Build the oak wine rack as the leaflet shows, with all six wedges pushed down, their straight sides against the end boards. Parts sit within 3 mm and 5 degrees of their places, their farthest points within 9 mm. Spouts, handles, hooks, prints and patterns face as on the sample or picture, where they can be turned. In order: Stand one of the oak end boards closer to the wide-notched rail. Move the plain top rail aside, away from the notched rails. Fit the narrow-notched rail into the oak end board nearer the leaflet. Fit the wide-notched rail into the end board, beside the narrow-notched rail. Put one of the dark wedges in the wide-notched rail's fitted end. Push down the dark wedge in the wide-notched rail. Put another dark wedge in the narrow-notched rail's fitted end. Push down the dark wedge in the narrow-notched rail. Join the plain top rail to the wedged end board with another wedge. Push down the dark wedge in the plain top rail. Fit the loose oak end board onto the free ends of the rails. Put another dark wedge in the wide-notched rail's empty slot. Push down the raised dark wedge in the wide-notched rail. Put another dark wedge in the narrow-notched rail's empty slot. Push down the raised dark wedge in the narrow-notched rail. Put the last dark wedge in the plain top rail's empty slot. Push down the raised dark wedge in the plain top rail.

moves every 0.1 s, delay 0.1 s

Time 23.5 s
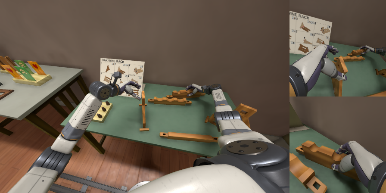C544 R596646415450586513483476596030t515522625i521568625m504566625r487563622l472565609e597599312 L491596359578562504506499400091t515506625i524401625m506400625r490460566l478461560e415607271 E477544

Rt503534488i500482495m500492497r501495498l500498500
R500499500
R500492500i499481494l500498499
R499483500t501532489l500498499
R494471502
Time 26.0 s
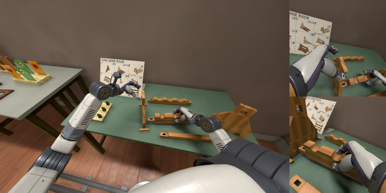C544 R551642345451585518491475596027t515524625i520567626m504565625r488563622l472562609e600620235 L490596359578562504506499400091t515506625i524401625m506400625r490460566l478461560e415607271 E477544

hold
R500499500
hold
hold
R500500501499498500500
R501502503498497501500
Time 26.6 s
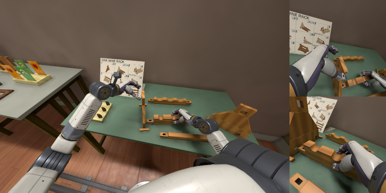C544 R550644345451585517491475597027t515524625i520567626m504565625r488563622l472562609e600620236 L490596359578562504506499400091t515506625i524401625m506400625r490460566l478461560e415607271 E477544

R501503504498496501500
R500502503498496501500
R497501501
R494499499
R493499499
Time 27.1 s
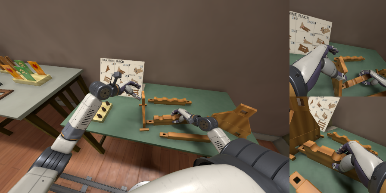C544 R549646347449585512486478597027t515524625i520567626m504565625r488563622l472562609e602619239 L490596359578562504506499400091t515506625i524401625m506400625r490460566l478461560e414607271 E477544

R493499499t499533488i501481494m501493498r500496499
R494499499
R494499499
hold
R498499500
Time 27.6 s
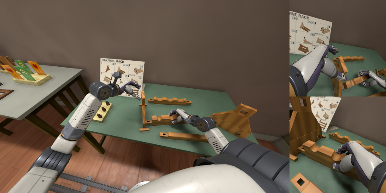C544 R546646346449585512486478597027t515524625i522567626m504565625r487563622l472563609e601621240 L490596359578562504506499400091t515506625i524401625m506400625r490460566l478461560e415607271 E477544

hold
R500499500500499501500
hold
hold
R500499499
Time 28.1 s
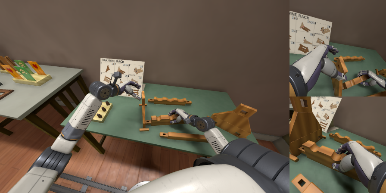C544 R546646346449585512486478597027t515524625i522567626m504565625r487563622l472563609e601621240 L491596359578562504506499400091t515506625i524401625m506400625r490460566l478461560e415607271 E477544

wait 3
R494499498499500500500
R488499497499501500500
R483499497
R481499498
R482499498
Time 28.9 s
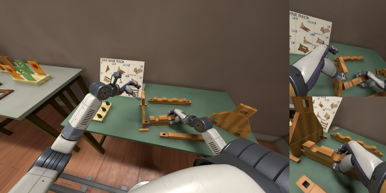C544 R541646345449585512487479597027t515524625i522567626m504565625r487563622l472563609e597624240 L491596359578562504506499400091t515506625i524401625m506400625r490460566l478461560e415607271 E477544

R485500499
R490500499t501533488i498482494l500500501
R493500499
hold
R498500500
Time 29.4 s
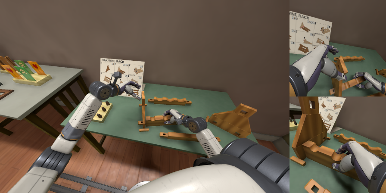C544 R535646345449585512487479597027t515524625i521567626m504565625r487563622l472563610e593626241 L490596359578562504506499400091t515506625i524401625m506400625r490460566l478461560e415607271 E477544

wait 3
R500501500t500517496i500490498m500497499r500498499
Rt499500500i500499500m500499500r500499500
Rt500498500i500502500m500502500r500502500l500502500
Rt500496500i500504500m500504500r500504500l500503500
Rt500492499i500510499m500509499r500512500l500514500
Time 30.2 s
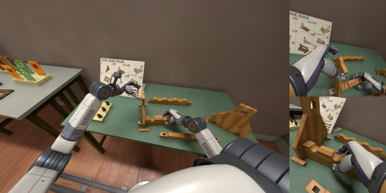C544 R535646345449585512487479597033t516521625i521570626m504567625r487565622l472565610e593626241 L491596359578562504506499400091t515506625i524401625m506400625r490460566l478461560e415607271 E477544

Rt500489499i500513499m500513500r501511500l501514500
Rt500493499i500508499m500510500r501511500l500513500
Rt500498500i500503500r500507500l500508499
Rt500502500
hold
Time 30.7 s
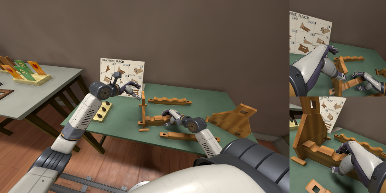C544 R535646345449585512487479597052t515513624i521580625m504580625r487580622l473582609e593626241 L491596359578562504506499400091t515506625i524401625m506400625r490460566l478461560e415607271 E477544

hold
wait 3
R501496500t500499500i500501500m500501500r500501500
R502489499
R504480499
R505472498
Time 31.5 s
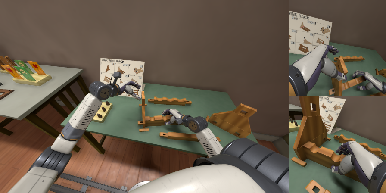C544 R536642345449585512487479597053t515513624i521581625m504581625r487581622l473583609e595625241 L491596359578562504506499400091t515506625i524401625m506400625r490460566l478461560e415607271 E477544

R506470500499501500500e505498509
R505475503
R506482510
R508488519499501501500
R512494530497501502500
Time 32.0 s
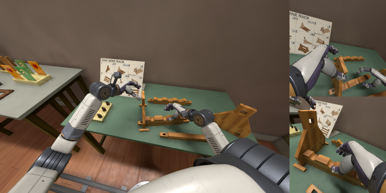C544 R539631348449585511488480597053t515513624i521581625m504581625r487581622l473583609e598625248 L491596359578562504506499400091t515506625i524401625m506400625r490460566l478461560e415607271 E477544

R516497541496502503500
R520500549496503503500
R523504553496504504500
R525507556495504504500
R524508557494504504500
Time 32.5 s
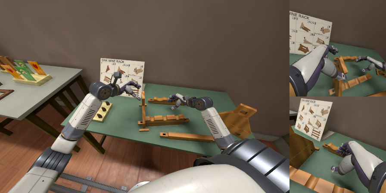C544 R549632372444582507494487599053t515513624i521581625m504581625r487581622l473583609e600622270 L491596359578562504506499400091t515506625i524401625m506400625r490460566l478461560e415607271 E477544

R522507554495504504500
R518507548495504504500
R513507538495504504500
R510508527495504504500
R506511515496504503500
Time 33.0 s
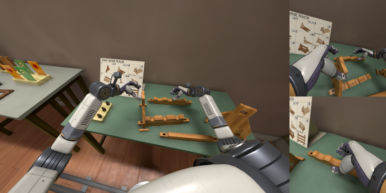C544 R557635394438578503501497600053t515513624i521581625m504581625r487581622l473583609e597618289 L491596359578562504506499400091t515506625i524401625m506400625r490460566l478461560e415607271 E477544

R504513504497503502500
R502511498498502501500
R501506497499501501500
hold
hold
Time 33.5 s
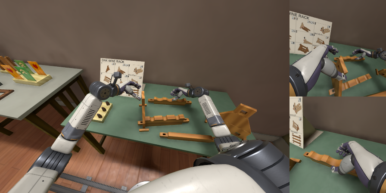C544 R558639395436577502504501600053t515513624i521581625m504581625r487581622l473583609e596618289 L491596359578562504506499400091t515506625i524401625m506400625r490460566l478461560e415607271 E477544

R499507500
R497515499
R495524499
R494526499
R493523500501501500500
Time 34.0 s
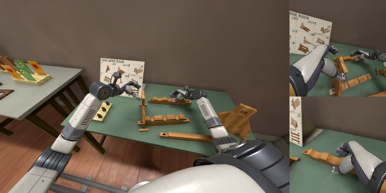C544 R556647395436577502503500600053t515513624i521581625m504581625r487581622l473583609e593621288 L491596359578562504506499400091t515506625i524401625m506400625r490460566l478461560e415607271 E477544

R494517500
R496510500
hold
hold
Rt500505500i500495500m500495500r500495500l500494500
hold
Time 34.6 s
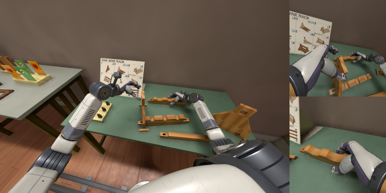C544 R554652395436577503504500600053t515513624i521581625m504581625r487581622l473583609e591622287 L491596359578562504506499400091t515506625i524401625m506400625r490460566l478461560e415607271 E477544

Rt500505500i500495500m500495500r500495500l500495500
Rt500504500i500495500m500495500r500495500l500495500
Rt500503500i500495500m500495500r500494500l500495500
Rt499503500i500495500m500495500r500494500l500495500
Rt499503500i500495500m500495500r500494500l500495500
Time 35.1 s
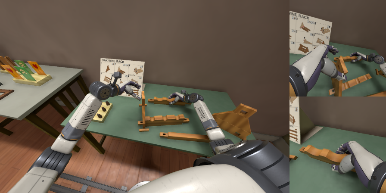C544 R554652395436577503504500600037t516520624i521572625m504572625r487572622l473573609e592622287 L491596359578562504506499400091t515506625i524401625m506400625r490460566l478461560e415607271 E477544

Rt500504500i500495500m500495500r500494500l500495500
Rt500504500i500495500m500495500r500494500l500495500
Rt500501500i500495500m500495500r500494500l500495500
Rt500505499i500498499m500499499r500498499
Rt502518496i499493498m500497499r501497499
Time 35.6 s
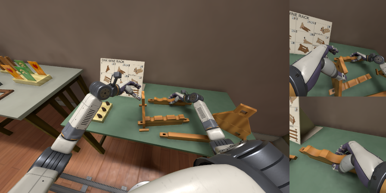C544 R554652395436577503504500600030t515521624i521566626m504566626r487565622l473566609e592622287 L491596359578562504506499400091t515506625i524401625m506400625r490460566l478461560e415607271 E477544

Rt503530491i499488496m500495498r501496499
Rt503532489i499486495m500493497r501496499
R500499500t502531489i500483495m500491497r500495498l500498500
R500493500r500494498
R500487499r500495498
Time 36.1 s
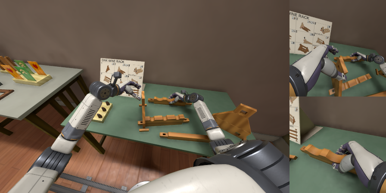C544 R554652395436577503504500600027t516525624i521567625m504566625r487565622l473564609e592622287 L491596359578562504506499400091t515506625i524401625m506400625r490460566l478461560e415607271 E477544

R499482497500499500500
R498481491500498500500
R496483482500495500500
R495487473500493500500
R493494470500493501500
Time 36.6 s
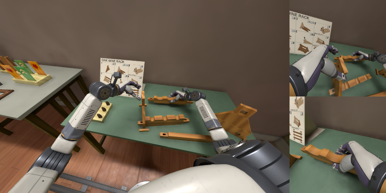C544 R553644389436577500500500600027t516525624i521567625m504566625r487565622l473564609e596621283 L491596359578562504506499400091t515506625i524401625m506400625r490460566l478461560e415607271 E477544

R492500472500494501500e503505481
R492507480500495500500
R492511489500497500500
R492513495
R494513498t500530489r501496499
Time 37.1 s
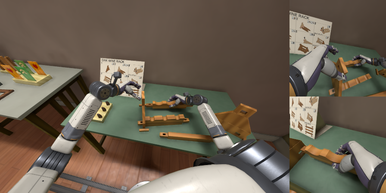C544 R549646379436577495492500600027t516525624i521567625m504566625r487565622l473564609e596623277 L490596359578562504506499400091t515506625i524401625m506400625r490460566l478461560e415607271 E477544

R497508499
hold
hold
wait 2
R500501501501498500500
R500503501502497501500
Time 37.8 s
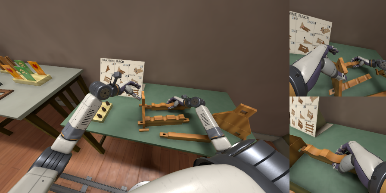C544 R548650379436577495491500600027t516524624i521567625m504566625r488565622l473564609e595624277 L491596359578562504506499400091t515506625i524401625m506400625r490460566l478461560e415607271 E477544

R500505501502497501500
R499504501502498501500
R497502500
R495500499
R493499499
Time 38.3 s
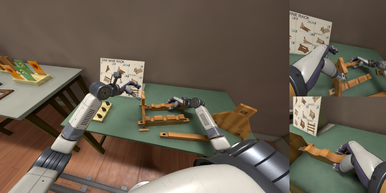C544 R547652379435576495488497599027t516524624i521567625m504566625r488565622l473564609e594625277 L490596359578562504506499400091t515506625i524401625m506400625r490460566l478461560e415607271 E477544

R493499499
R493499500
R494499500
hold
hold
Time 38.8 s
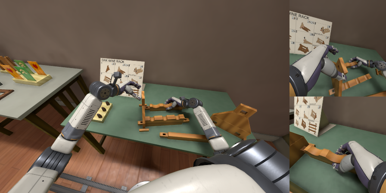C544 R544652379435576495488497599027t516524624i521567625m504566625r488565622l473564609e593625277 L491596359578562504506499400091t515506625i524401625m506400625r490460566l478461560e415607271 E477544

Rt499530489l501498500
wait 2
R494499499
R487499498
R482499498
R481499499
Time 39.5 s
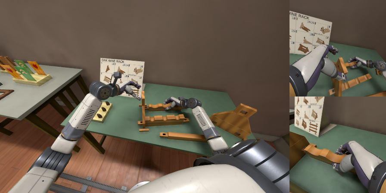C544 R541652379435576495488497599027t515524624i521567625m504566625r488565622l473563609e591626277 L490596359578562504506499400091t515506625i524401625m506400625r490460566l478461560e415607271 E477544

R484500499
R486500499
R490500499
R493500499
R496500500
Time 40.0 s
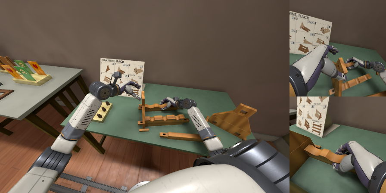C544 R534652378435576495488497599027t515524624i521567625m504566625r488565622l473563609e588627278 L491596359578562504506499400091t515506625i524401625m506400625r490460566l478461560e415607271 E477544

hold
hold
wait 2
R500501499t499516496i499491497m500495498r500498499l500499500 L499495502
Rt499500500i500499500m500499500r500499500l500500501 L499489503e497491506
Rt500498500i500502500m500502500r500502500l500502500 L499482502e491484509
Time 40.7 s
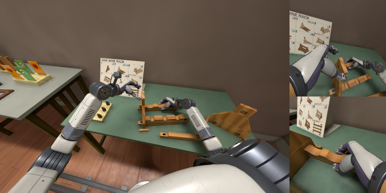C544 R533652378435576495488497599028t515524624i521567625m504566625r487565622l473564610e588627278 L490595360578562504506499400091t515506625i524401625m506400625r490460566l478461560e414605272 E477544

Rt500496500i501504500m500505500r500505500l500503500 L499479500e487479510
Rt500492500i500510500m500509500r500512500l499516499 L500480498e490483508
R500499500t500499500i500503500m500504500r500505500l500508500 L501486497
R502493500t500492500i500509500m500510500r500511500l500513499 L501493498
R504485501t500495500i500506500l500508499
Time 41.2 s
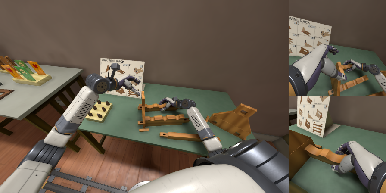C544 R533652378435576495488497599041t515518624i521574626m504573625r487574622l473575610e588627278 L490587359578562504506499400091t515506625i524401625m506400625r490460566l478461560e411599275 E477544

R507476501 L500499500
R508468501l500503500
R507464500501499500500
R504462499502498500500
R500456498503496500500
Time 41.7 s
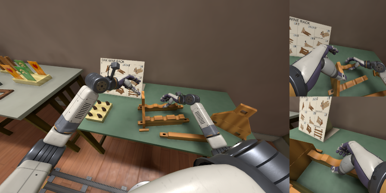C544 R536637378435576495487496599053t515512624i521580626m504581625r487581622l473583609e593624280 L490586359578562504506499400091t515506625i524401625m506400625r490460566l478461560e411599275 E477544

R497448496504495500500
R494443494506493499500
R492442493507492499500e507486519
R490441493508491499500
R488444493508491499500
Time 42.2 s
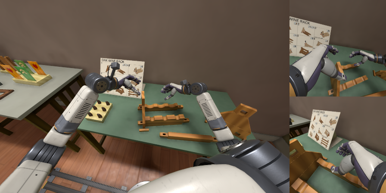C544 R534611376437578496477487596053t515512624i521580626m504581625r487581622l473583609e598617289 L490586359578562504506499400091t515506625i524401625m506400625r490460566l478461560e411599275 E477544

R487451492508491499500
R487458492507491499500
R491470494506493500500
R494480496504495500500
R497491498
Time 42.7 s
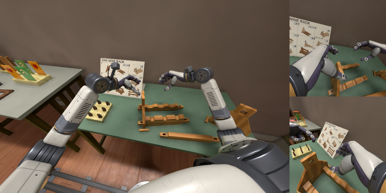C544 R529590372439579497463475590053t515512624i521580626m504581625r487581622l473583609e600610298 L490586359578562504506499400091t515506625i524401625m506400625r490460566l478461560e411599275 E477544

R499497500501499500500
hold
R500500500
hold
B500499498
B499497491
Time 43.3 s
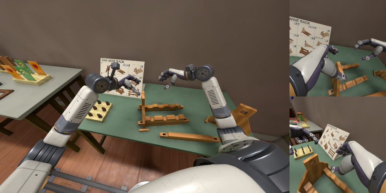C544 R528588372439579497462474589053t515512624i521580626m504581625r487581622l473583609e600610298 L490586359578562504506499400091t515506625i524401625m506400625r490460566l478461560e411599275 E477544

B496495482
B494492472
B493488462
B491485454
B489481446
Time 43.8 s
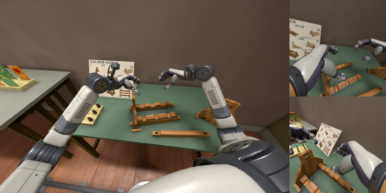C544 R528588372439579497462474589053t515512624i521580626m504581625r487581622l473583609e600610298 L491586359578562504506499400091t515506625i524401625m506400625r490460566l478461560e411599275 E477544

B489478439
B489476432
B490474428
B490471424
B491469421
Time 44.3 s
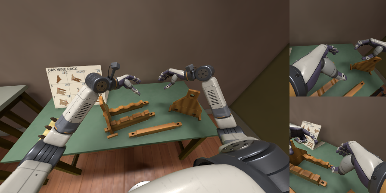C544 R528588372439579497462474589053t515512624i521580626m504581625r487581622l473583609e600610298 L491586359578562504506499400091t515506625i524401625m506400625r490460566l478461560e411599275 E477544

B493467420
B495467419
B497467420
B499468421
B501470425
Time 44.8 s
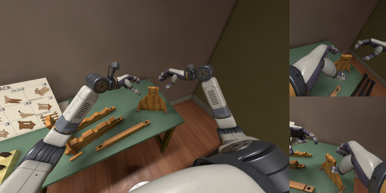C544 R528588372439579497462474589053t515512624i521580626m504581625r487581622l473583609e599610298 L490586359578562504506499400091t515506625i524401625m506400625r490460566l478461560e410599275 E477544

B503472428
B504475434
B504478441
B505481449
B505484456
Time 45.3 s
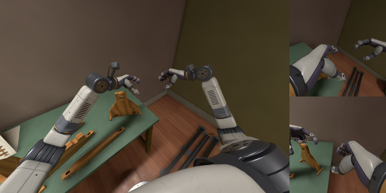C544 R528588372439579497462474589053t515512624i521580626m504581625r487581622l473583609e599610298 L490586359578562504506499400091t515506625i524401625m506400625r490460566l478461560e410599275 E477544

B504487464
B503491473
B502495483
B501498493
hold
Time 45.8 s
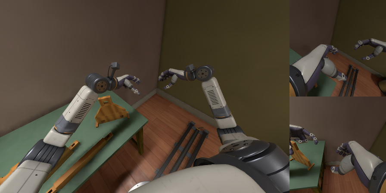C544 R528588372439579497462474589053t515512624i521580626m504581625r487581622l473583609e599610298 L490586359578562504506499400091t515506625i524401625m506400625r490460566l478461560e410599275 E477544

hold
hold
hold
E501500
E514500
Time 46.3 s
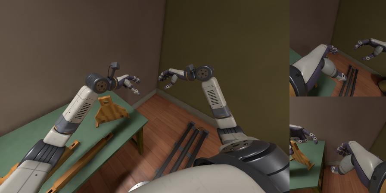C544 R528588372439579497462474589053t515512624i521580626m504581625r487581622l473583609e599610298 L490586359578562504506499400091t515506625i524401625m506400625r490460566l478461560e410599275 E477544

E540500
E574500
E606500
E630500
E642500
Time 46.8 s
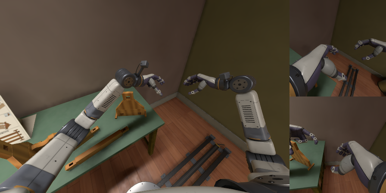C544 R581588350442579521499474597053t515512624i521580626m504581625r487581622l473583609e618610254 L541586353574562474467499406091t515506625i524401625m506400625r490460566l478461560e435599307 E500544

E641500
E628500
E602500
E568500
hold
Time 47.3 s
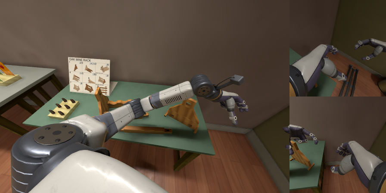C544 R637588278466579551557474578053t515512624i521580626m504581625r487581622l473583609e609610179 L607586304543562435417499444091t515506625i524401625m506400625r490460566l478461560e494599331 E537544

hold
hold
hold
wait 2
L499500501i500502501m500501500
L493498504498497498500t500489500i500514501m500512500
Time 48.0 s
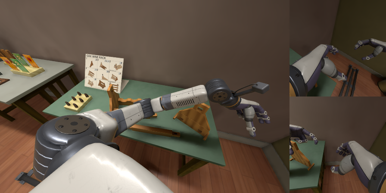C544 R639588271469579553561474575053t515512624i521580626m504581625r487581622l473583609e606610174 L610586299540562433414499449091t515506625i524401625m506400625r490460566l478461560e499599331 E540544

L485495509496494495500i500513500e479508506
L475491518494489491500t500490500i500510500m500511500e466514508
L466488527492485489500t500491500i500510500m500512500
L460487537492482489500t500490500i500512500m500512500
L459488543492480491500t500490500i500511500m500512500
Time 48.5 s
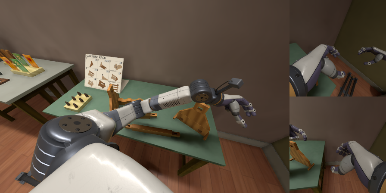C544 R639588271469579553561474575053t515512624i521580626m504581625r487581622l473583609e606610174 L598581310561548438427505432055t515490625i524421626m506420626r490460566l478461560e482607333 E540544

L459490547494479492500t500491500i500512500m500513500
L459492548495479493500t500491500i500506500m500506500
L458494548496479495500t500490500i500506500m500506500
L457496547496478496500t500497499i500504499m500503499
L456497547496478496500t501492498i499507499m500507498r500500498l501499498
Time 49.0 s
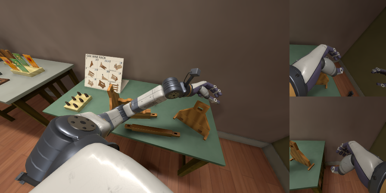C544 R639588271469579553561474575053t515512624i521580626m504581625r487581622l473583609e606610174 L577576334585536462457505410029t515476625i524432626m506432626r490460566l478461560e462614330 E540544

L455498545496479497500t500496499i500502499m500502499r501500500l501500500e465506491
L454499544497479498500t501490498i500503499m500503499r500500498l500499499e467504491
L453499542497478498500t500501501i500497501m500497501r500500501l500500501e470504490
L451500541497478498500i500497501
L451500540497478498500
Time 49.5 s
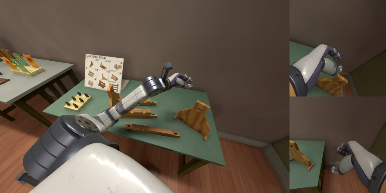C544 R639588271469579553561474575053t515512624i521580626m504581625r487581622l473583609e606610174 L554575357595530494494500400024t515472624i523434625m506434625r490460566l479461559e445617325 E540544

L450501538497479498500
L448501537497479499500e477503487
L447501534498479499500e478502488
L446502532497478499500e481503487
L445502529497478498500e484504486
